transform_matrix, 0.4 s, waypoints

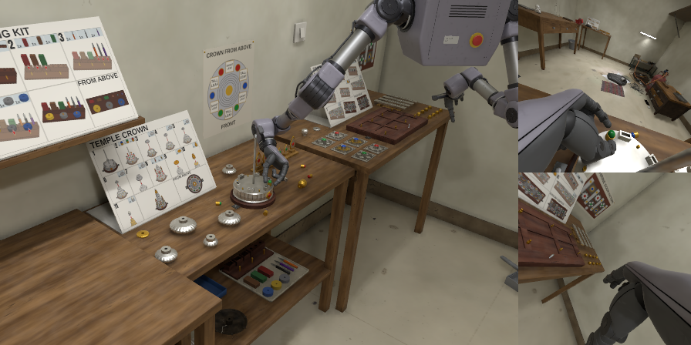R 308 -283 188, 12 -38 -92, 92 -30 25, 96, tips 15 -12 123, 26 105 124, 5 106 125, -16 106 122, -40 102 103. L -34 576 69, -66 44 -61, 44 88 17, 11, tips 15 -28 124, 22 -65 126, 5 -44 73, -11 -40 65, -27 -38 59. Base. Camera -1541 937 888, 87 -18 -45, -18 -98 5
right matrix: 0.369 0.921 0.123 0.308 0.876 -0.300 -0.376 -0.283 -0.310 0.246 -0.918 0.188; gripper: 0.096; thumb: 0.015 -0.012 0.123; index: 0.026 0.105 0.124; middle: 0.005 0.106 0.125; ring: -0.016 0.106 0.122; little: -0.040 0.102 0.103
left matrix: -0.616 0.437 -0.655 -0.034 0.159 0.884 0.440 0.576 0.771 0.167 -0.614 0.069; gripper: 0.011; thumb: 0.015 -0.028 0.124; index: 0.022 -0.065 0.126; middle: 0.005 -0.044 0.073; ring: -0.011 -0.040 0.065; little: -0.027 -0.038 0.059
base: 0.000 0.000 0.000

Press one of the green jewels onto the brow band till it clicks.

left matrix: -0.616 0.437 -0.655 -0.034 0.159 0.884 0.440 0.578 0.771 0.167 -0.614 0.087; middle: 0.005 -0.044 0.074; ring: -0.011 -0.040 0.066; little: -0.027 -0.038 0.058
